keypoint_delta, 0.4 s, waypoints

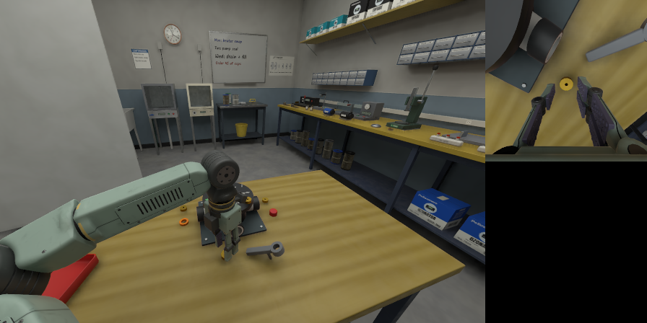R -50 419 332, 0 100 0, 75 0 -66, 39. Base. Camera 468, 0 43 90, 100 0 0

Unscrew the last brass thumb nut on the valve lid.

R505437512541499519461499480 B500500500
